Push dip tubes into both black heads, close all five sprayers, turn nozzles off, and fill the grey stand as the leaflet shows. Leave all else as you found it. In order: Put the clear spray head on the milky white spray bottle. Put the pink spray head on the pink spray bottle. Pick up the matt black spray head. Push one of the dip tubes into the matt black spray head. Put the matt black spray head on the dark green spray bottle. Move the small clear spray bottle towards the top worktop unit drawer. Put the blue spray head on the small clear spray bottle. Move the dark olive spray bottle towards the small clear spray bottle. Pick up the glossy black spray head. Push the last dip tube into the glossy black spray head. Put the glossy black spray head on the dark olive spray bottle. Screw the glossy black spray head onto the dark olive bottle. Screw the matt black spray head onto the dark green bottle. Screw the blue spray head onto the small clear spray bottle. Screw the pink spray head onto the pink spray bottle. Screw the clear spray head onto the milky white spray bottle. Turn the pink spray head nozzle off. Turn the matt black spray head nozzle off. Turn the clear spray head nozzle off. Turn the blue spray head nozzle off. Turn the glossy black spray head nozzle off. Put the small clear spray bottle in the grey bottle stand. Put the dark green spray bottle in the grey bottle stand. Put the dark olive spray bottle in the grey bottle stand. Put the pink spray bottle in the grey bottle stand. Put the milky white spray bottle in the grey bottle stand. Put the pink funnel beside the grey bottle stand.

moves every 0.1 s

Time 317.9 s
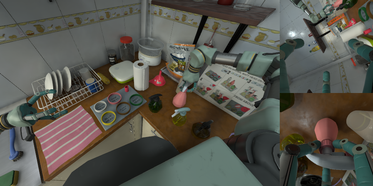C549 R574627371500600500592500539029t500479646i520512646m481511646e616550317 L411593316589500546500600500102t500559646i552470646m448471646e363587219 E478549

hold
hold
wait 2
R500500499
R500502499
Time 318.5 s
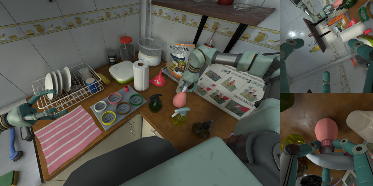C549 R574627371500600500592500539029t500479646i520512646m481511646e616550317 L411593316589500546500600500102t500559646i552470646m448471646e363587219 E478549

R500503499
R501504499500503500500t500513495i484490492m515491493
R501504499500522500500t500515493i482489490m517490491
R501504499500544500500t500516493i480488489m519489490e498501501
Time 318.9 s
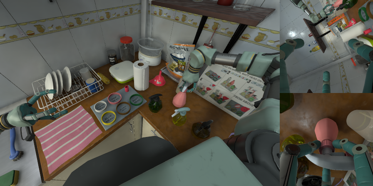C549 R574627372500600500593500537028t500479646i520512646m481511646e616551318 L411593317589500546500600500102t500559646i552470646m448471646e364588219 E478549

R501504499500560500500t500517492i478488488m519488489e498502502
R501504499500567500500e498502502
R502504499500569500500m518488490e499503502
R502503499500570500500
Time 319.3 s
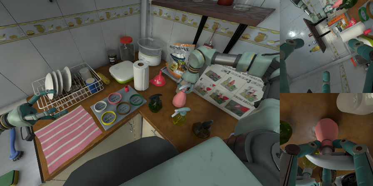C549 R573627372500600500593500463028t500479646i520511646m482512645e616551318 L411593317589500546500600500102t500559646i552470646m448471646e364588219 E478549

R502504499500570500500
R502504498500570500500
R502504498500570500500i478489488
R502504498499570500500
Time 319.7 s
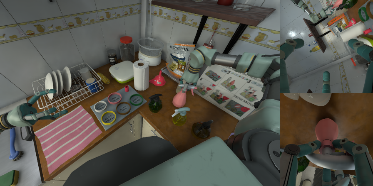C549 R573627372500600501538501408028t500479646i520511646m482512645e616552317 L411593317589500546500600500102t500559646i552470646m448471646e364587219 E478549

R502504498499570501500
R502503498499570500500
R501503498500570500500
R501504497500570500500e498501503
